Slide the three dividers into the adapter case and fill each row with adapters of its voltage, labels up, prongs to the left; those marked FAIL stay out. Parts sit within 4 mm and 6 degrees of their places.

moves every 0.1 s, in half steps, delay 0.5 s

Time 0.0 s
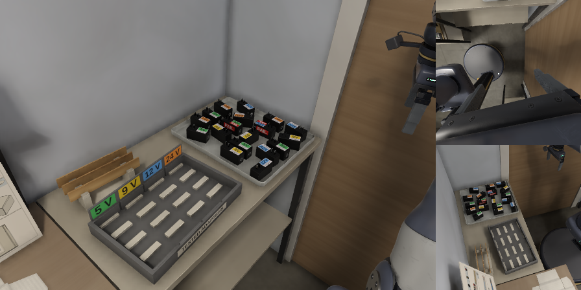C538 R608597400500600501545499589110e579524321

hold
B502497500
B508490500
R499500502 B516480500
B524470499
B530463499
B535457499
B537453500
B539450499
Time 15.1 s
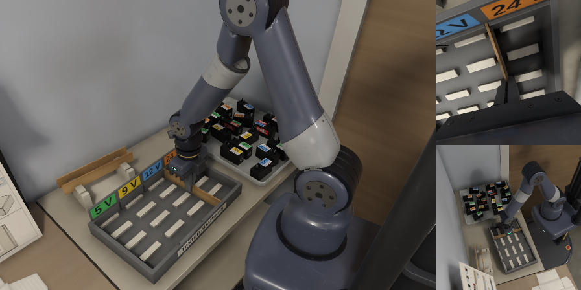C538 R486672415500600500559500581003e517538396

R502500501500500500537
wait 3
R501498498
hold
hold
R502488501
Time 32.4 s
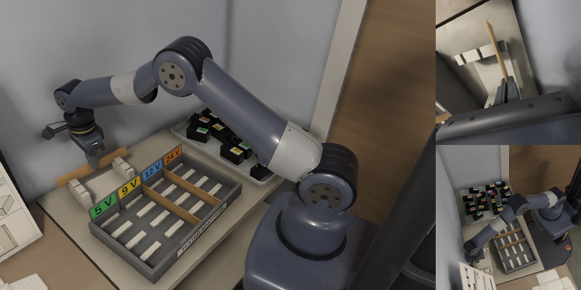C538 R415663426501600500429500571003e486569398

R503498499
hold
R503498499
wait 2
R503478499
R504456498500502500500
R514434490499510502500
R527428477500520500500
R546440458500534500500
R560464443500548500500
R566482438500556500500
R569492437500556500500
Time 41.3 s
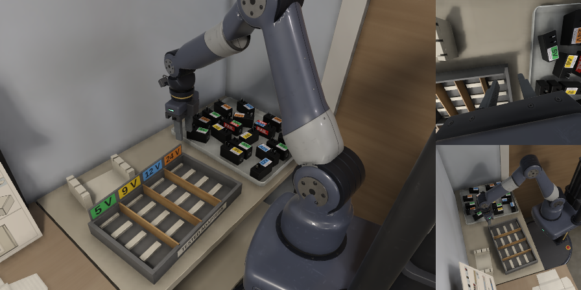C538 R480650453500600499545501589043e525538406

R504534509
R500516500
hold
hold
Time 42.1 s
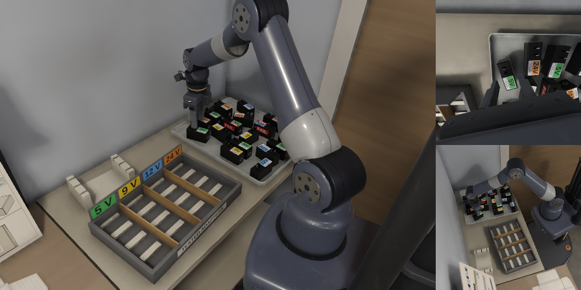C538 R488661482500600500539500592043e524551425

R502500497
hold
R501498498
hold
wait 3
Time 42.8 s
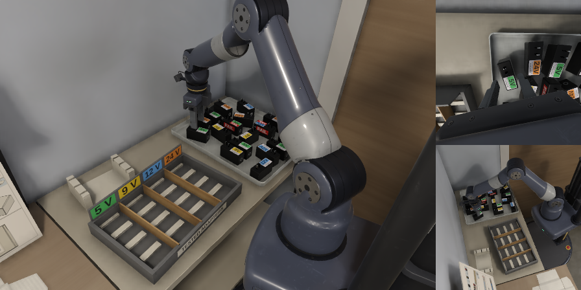C538 R488661482500600500539500592043e524551425

hold
R501516498
R504534498
R504536498
R503524499
R501512498
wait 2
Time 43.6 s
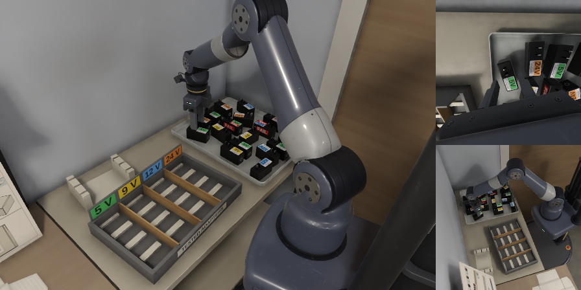C538 R488663482500600500539500592043e523552425

R501498498500500500479
R500500500
hold
hold
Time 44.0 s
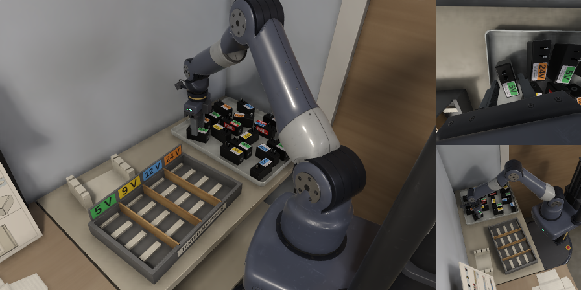C538 R488668482500600500539500592043e522554427

hold
hold
R501480498
R501456498
R501428498500498500500
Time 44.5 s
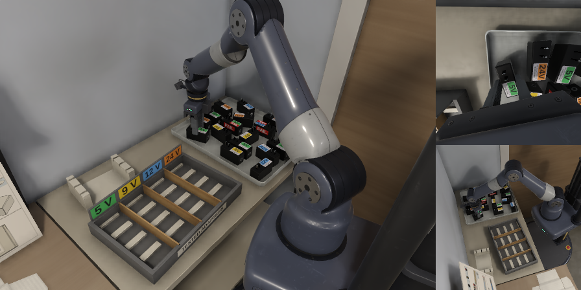C538 R488668482500600500539500592031e522554427

R498410492500494500500
R487404468500482500500
R474412441500468500500
R461438413500462500500
R451466398500462500500
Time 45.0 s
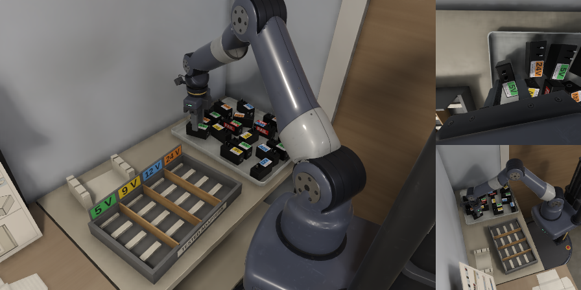C538 R488662482500600500539500592031e523552426

R448488391500460500500
R447496390498460499500
R448500391497460501500
R447498390499460502500
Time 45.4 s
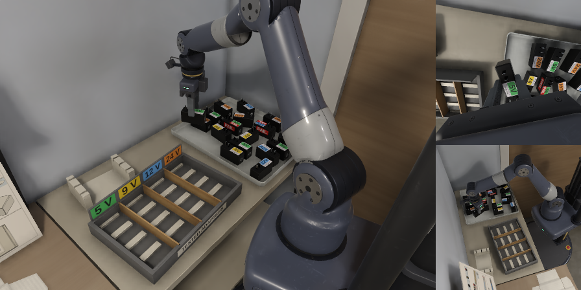C538 R484643473500600500523500597031e526543416

R448498391499462502500
R448498391500462500500
R448500391500460500500
R447498393499460502500
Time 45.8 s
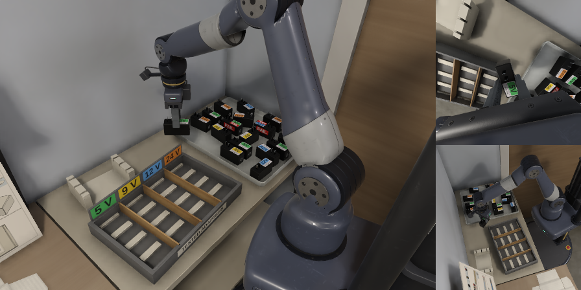C538 R472641450501600500493500600031e524537403

R448498391497460501500
R448500391498462499500
R447504393500462500500
R449510394499460502500
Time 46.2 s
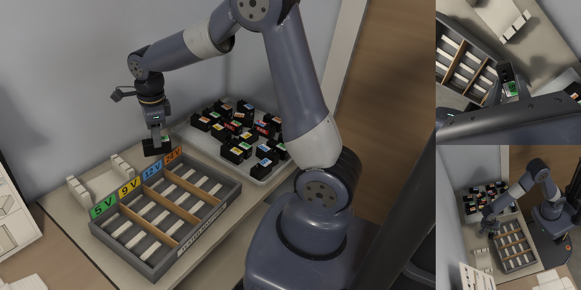C538 R460641426500600501465499594031e521534392

R458524407497464501500
R465538425497468501500
R479544458499480502500
R494540484
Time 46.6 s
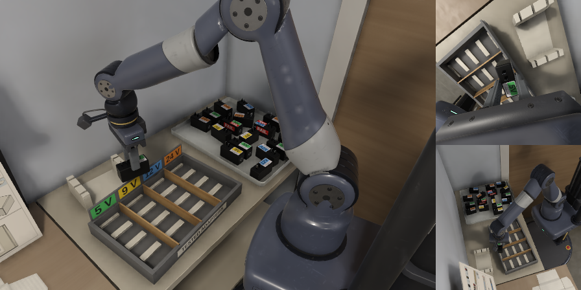C538 R448641402501600501439500579031e516535383

R503524499500498500500
hold
hold
hold
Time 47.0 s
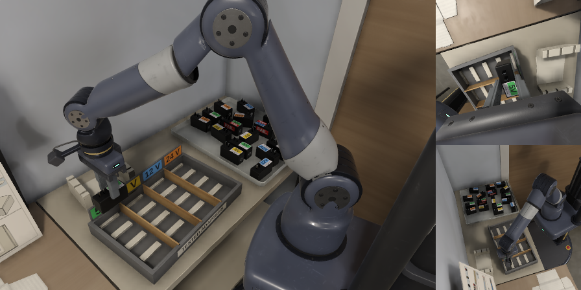C538 R439648384500600500421500561031e508539376

hold
hold
R502498504
hold
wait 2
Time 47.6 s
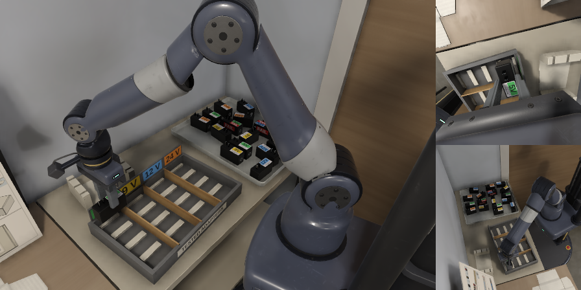C538 R439652383500600500419500559031e505541375

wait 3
R502512501
R500528500
R502538501
R502540501
R502542501
R502540501
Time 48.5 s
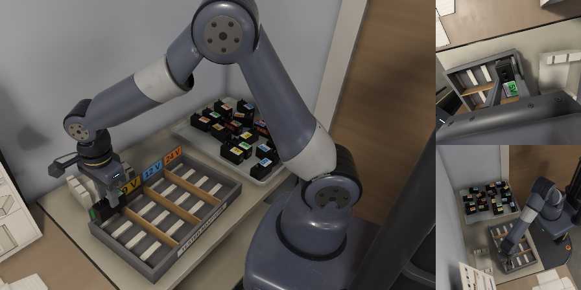C538 R439652384500600500420500559031e505541375

R503530499
R502522501
R502512501
hold
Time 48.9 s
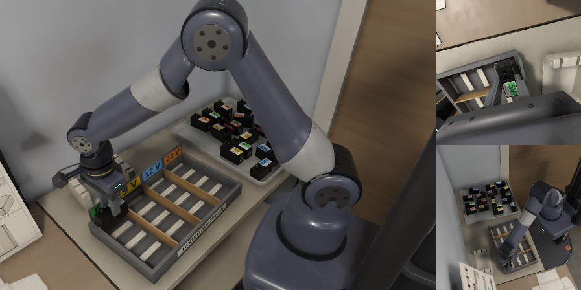C538 R439661384500600500420500559031e501544376

hold
R502500501499500502510
R502500501499500502504
R502490501500500500500
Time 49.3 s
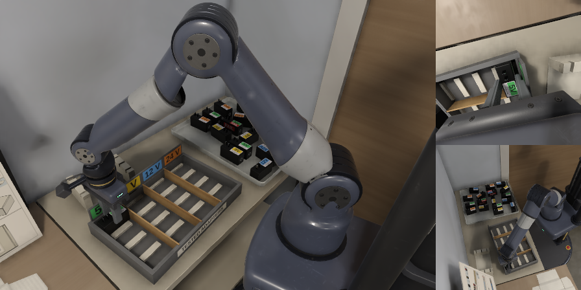C538 R439667384501600500420500559031e497548376

R502470501
R507446504500504500500
R517426511500510500500
R539428528500520500500
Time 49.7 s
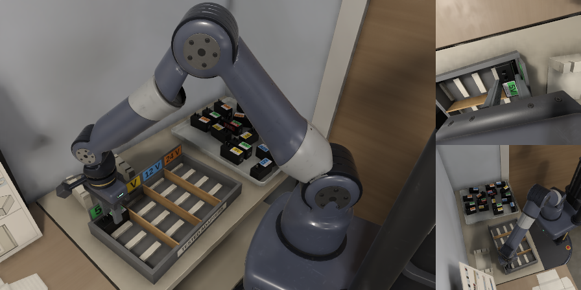C538 R439667383500600500420500559036e497548376

R571448548500532500500
R593474562500538500504
R599488568500540500500
R601496569500540500500
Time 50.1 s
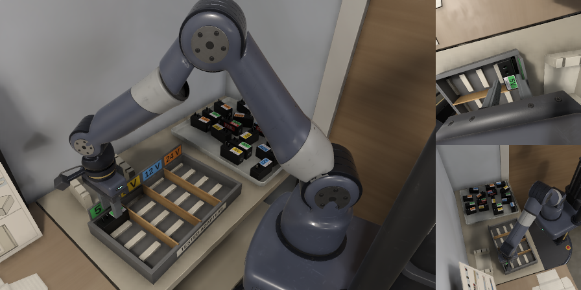C538 R440660384500600500421500561035e500545376

R601498569500540500500
R599500568500540500500
R601500569501540498500
R601500569501540498500
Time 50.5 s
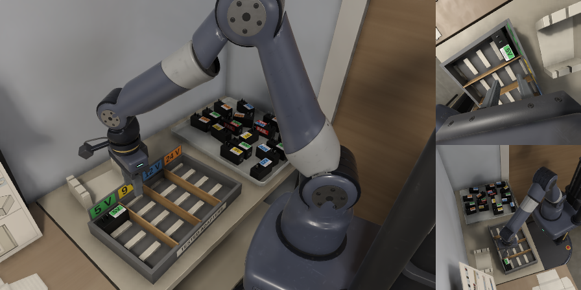C538 R455650395500600500437500578039e514535379

R601500569501540498500
R599500568501540498500
R599500568501540498500
R601498569500540500500
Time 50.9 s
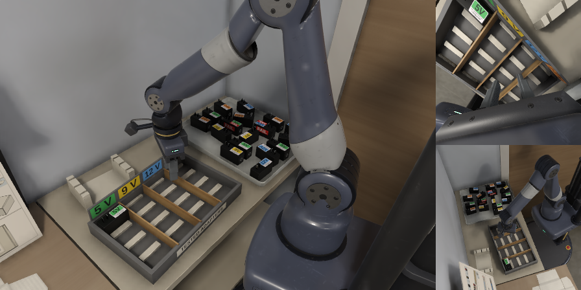C538 R477650409499600500464500593039e527530384

R601500569500540500500
R601500572501542498500
R600500571501540498500
R600500571501540498500
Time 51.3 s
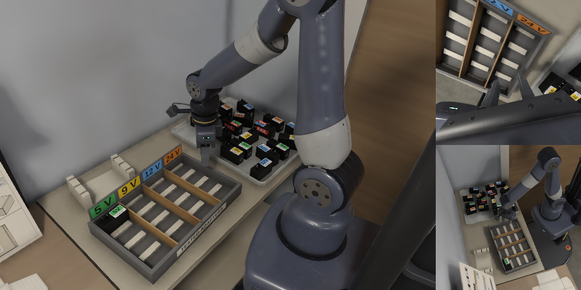C538 R498650423500600500493500600039e538527387

R599500568501540498500
R600502571501540498500
R600506571501540498500
R591518565501538498500
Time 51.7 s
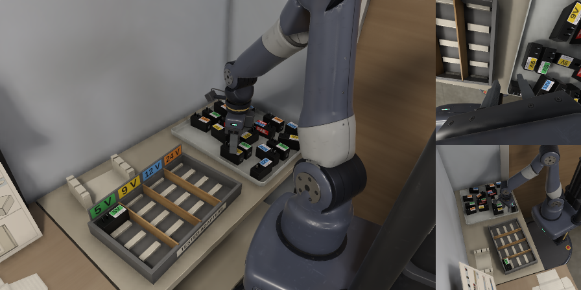C538 R520650438499600499524501597039e546526391

R580534556501536498500
R557544541501528498500
R528546523501516498500
R507534507
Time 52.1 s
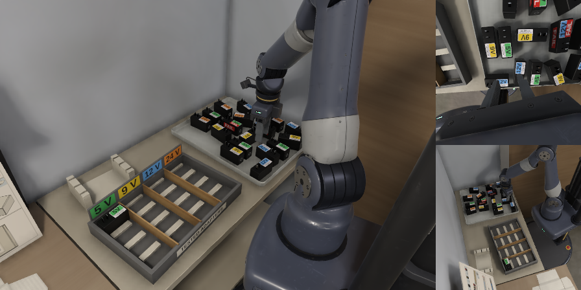C538 R541650452499600500552501586039e553527398

hold
R500502500
R500500500
hold
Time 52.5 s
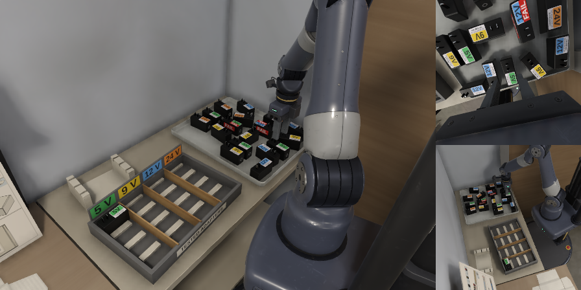C538 R556658462499600500570501571039e558532409

hold
hold
R498500499
R497500498
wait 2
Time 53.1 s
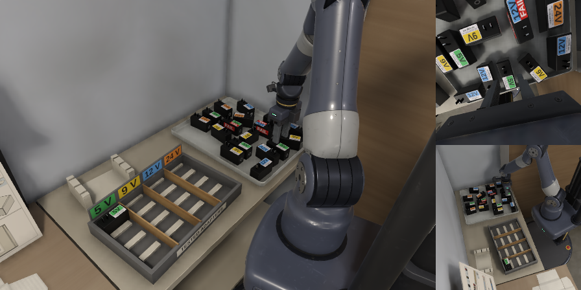C538 R556661463500600500571500570039e558534413

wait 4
R500512500
R500526500
R499536497
R499538497
R500530500
R500520500
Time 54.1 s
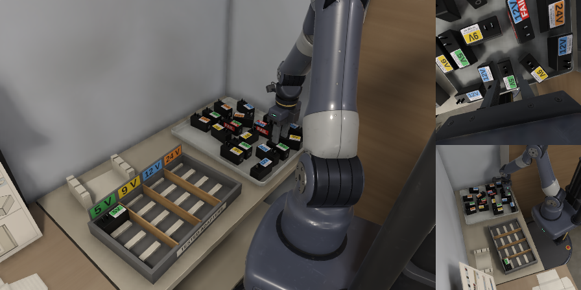C538 R556661463500600500571500571039e558534413

hold
hold
hold
R500500500500502500483
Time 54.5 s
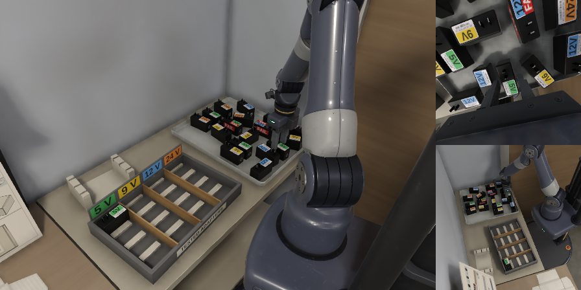C538 R556668462500600500571500571039e558537418

hold
hold
hold
hold
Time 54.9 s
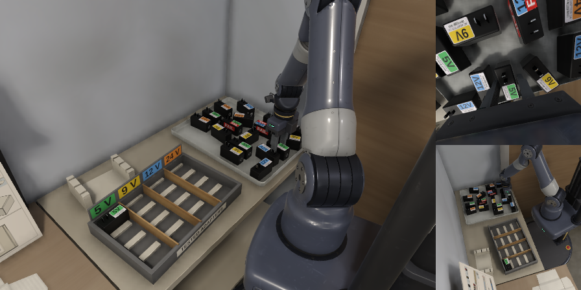C538 R556670462500600500571500570039e557538421

hold
R501480498
R501456498
R499428497500498500500
R493410493500494500500
R470406476500480500500
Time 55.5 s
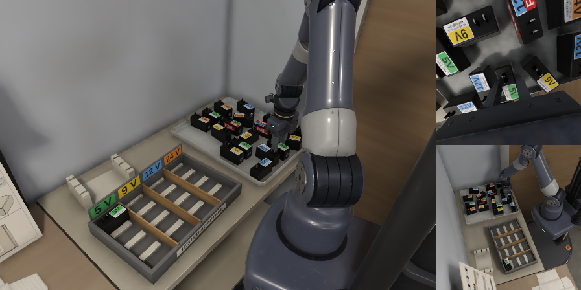C538 R556671463500600500572500570031e557538421

R447416457498466499500
R426440438498458499500
R413470428500458500500
R406490421499458502500
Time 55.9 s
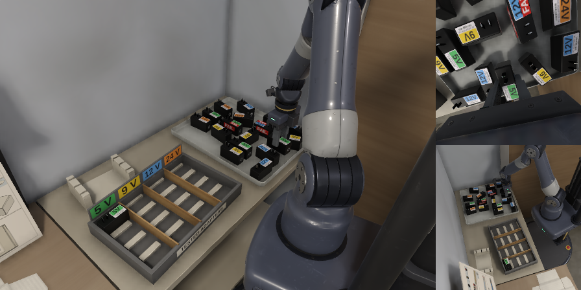C538 R556662462500600500571500570031e558534414

R406498421499458502500
R405500423499458502500
R403502421499458502500
R404502420499458502500
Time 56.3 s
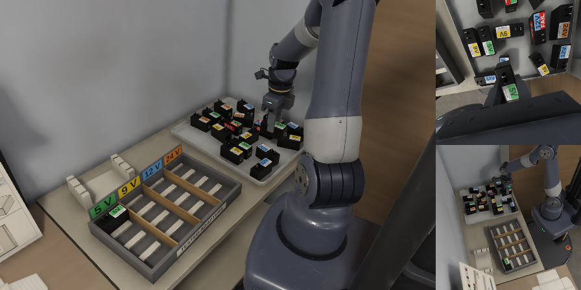C538 R546645454500600500555500584031e555526395

R406500421499458502500
R404500420499458502500
R405502423499458502500
R405502423497458501500
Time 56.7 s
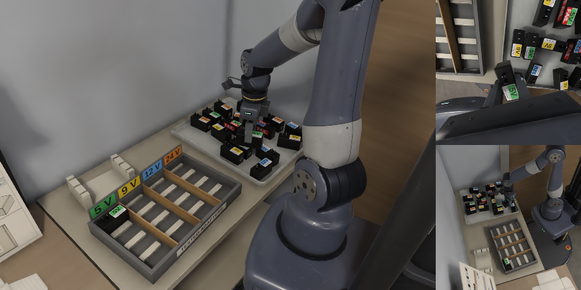C538 R525643438500600500526499597031e552524385

R405500423497458501500
R405500423499458502500
R404502420499458502500
R404502420500458500500
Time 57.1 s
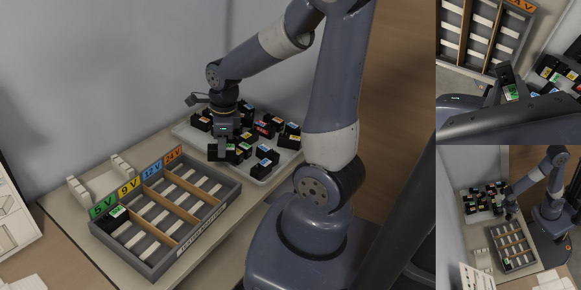C538 R505643421500600501494499600031e548524380

R405502423500458500500
R403504421499458502500
R406512424497460501500
R417526433499462502500
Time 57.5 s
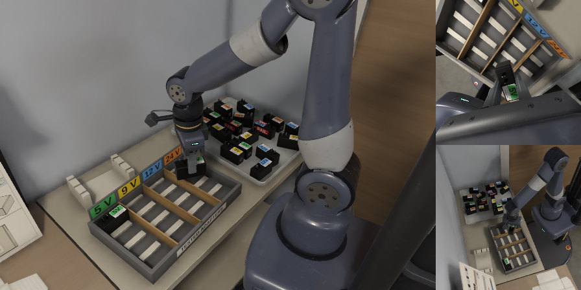C538 R484643404500600500464500593031e539525379

R433542445499466502500
R459548467499478502500
R486544489499490502500
R497526501
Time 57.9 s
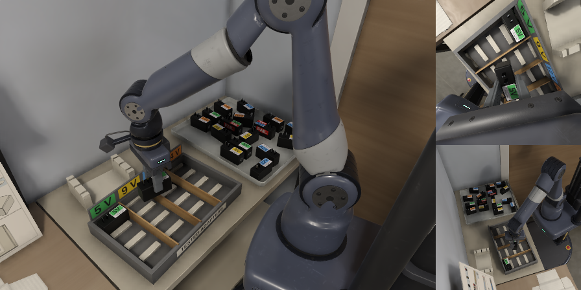C538 R464644387501600501437500577031e526529375

hold
hold
hold
hold
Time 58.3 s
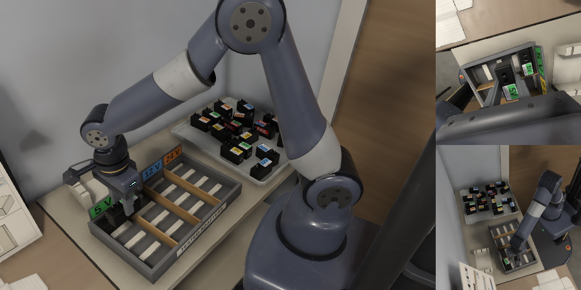C538 R449651376501600500420500561031e512536372

R503498502
R505498503
hold
hold
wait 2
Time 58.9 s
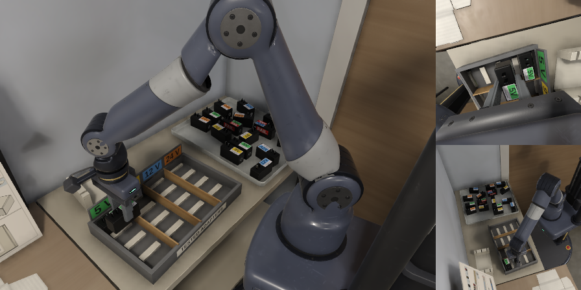C538 R449655376500600500420500559031e510537372

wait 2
R500512500
R500528500
R500538500
R502542501
R502542501
R502540501
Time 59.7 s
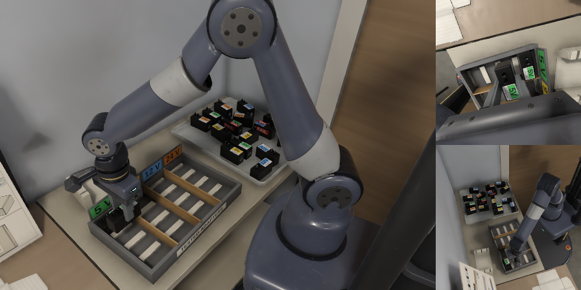C538 R449655376500600500420500560031e510537372

R502532501
R502520501
R502510501
hold
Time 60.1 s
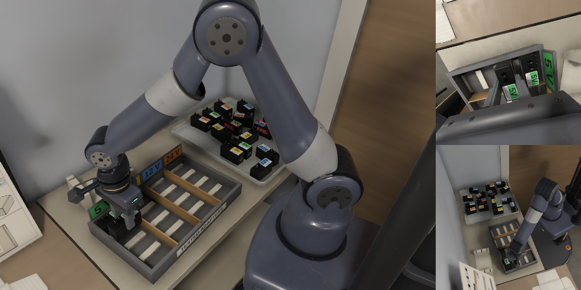C538 R449664376500600500420500560031e505540372

hold
R502498501
hold
hold
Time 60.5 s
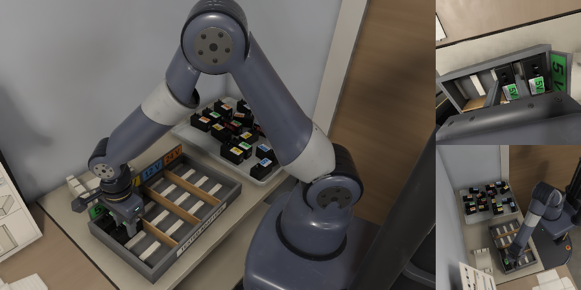C538 R449670376500600500420500560031e501544372

hold
R502498501500500500510
R502498501500500500507
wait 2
R502492501
R502476501
R502454504500504500500
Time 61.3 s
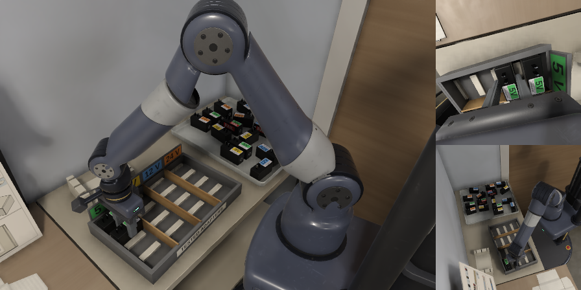C538 R449670376500600500420500560039e501544372

R507428514500512500500
R515420536500520500500
R530436569500530500500
R539456599500538500504
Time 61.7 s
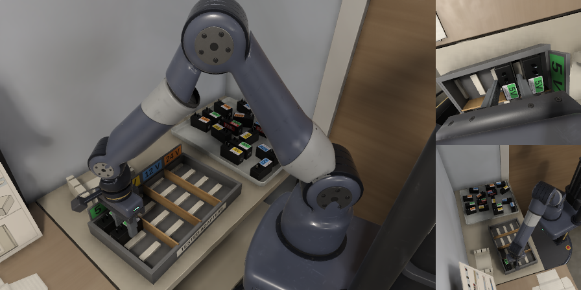C538 R449669376500600500420500560038e501544372

R543476611500540500500
R542490612500540500500
R542498612500540500500
R544500613501540498500
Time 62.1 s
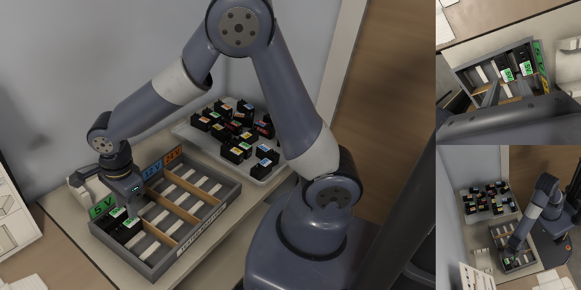C538 R451654381500600500427500568038e510537374

R546500615501538498500
R546500615501538498500
R544500613500540500500
R543500615502542501500
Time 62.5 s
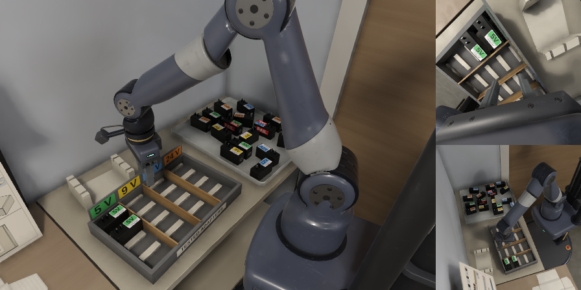C538 R460650405500600500450500587042e518534382

R543500615503540499500
R544500613501540498500
R545500612500540500500
R544498613502540501500
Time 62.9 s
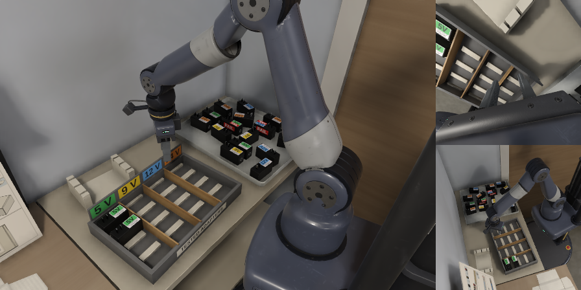C538 R469650429500600499477501597042e521534393

R544498613503538499500
R543500611501538498500
R543500611501540498500
R544500613503540499500
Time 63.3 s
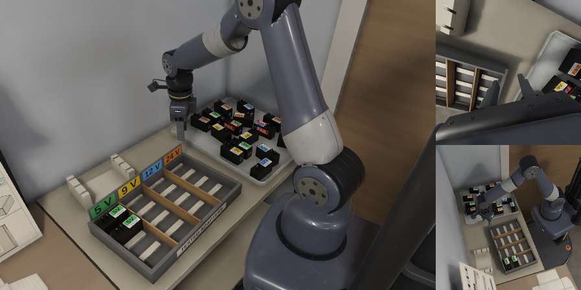C538 R479650454500600499508501600042e524538405

R542504612502540501500
R540514604500538500500
R536530592500536500500
R526540567503528499500
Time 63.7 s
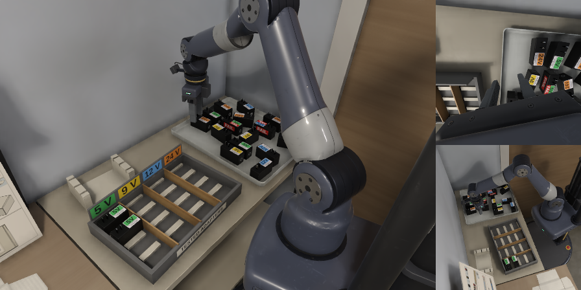C538 R488650478500600499537501593042e526544417

R515544536503518499500
R505534510
R502518501502502501500
hold
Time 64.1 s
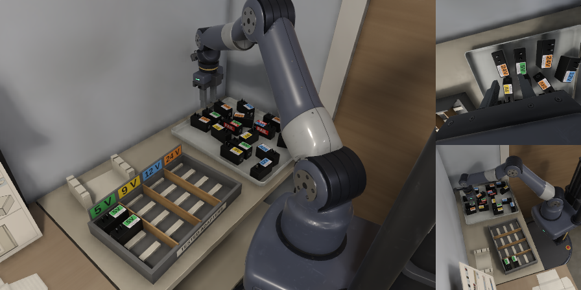C538 R497652502500600499562501578042e529555432

R499498497500500500500
hold
hold
hold
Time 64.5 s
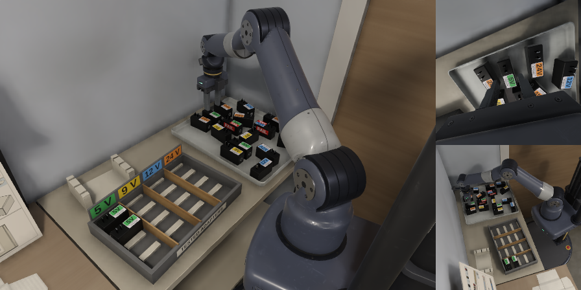C538 R500661509500600500571500571042e529564439

hold
R500498496
hold
hold
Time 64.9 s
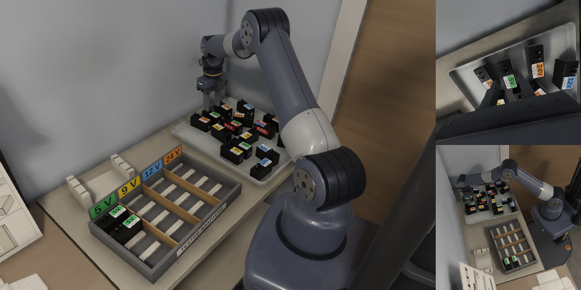C538 R500661509500600500571500571042e529564439

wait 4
R501512498
R502526501
R502536501
R502536501
R501528498
R501520498
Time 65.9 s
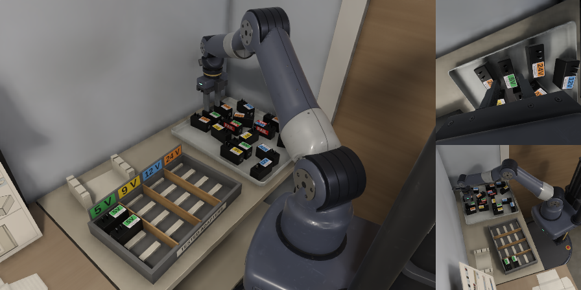C538 R500661509500600500571500571042e529564439

hold
hold
R500498500500500500480
hold
